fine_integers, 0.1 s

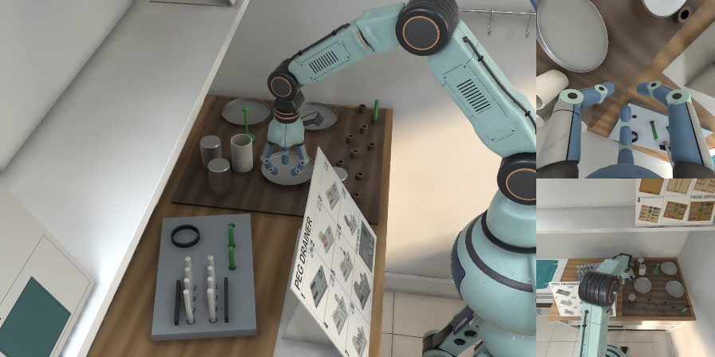R 518 -136 133, 3 0 -100, -11 99 -1, 38, tips 0 -27 147, 23 13 146, -23 13 146. Base. Camera 328 1128 1148, 14 -76 -64, -99 -17 -2
51837,-13602,13289,-1645,31045,-79,3754,0,-2693,14683,2292,1345,14603,-2319,1344,14644,0,0,0

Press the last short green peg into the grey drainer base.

49299,-18387,13431,-1237,31154,-140,3743,0,-2691,14688,2364,1379,14612,-2312,1403,14571,1,-12,0
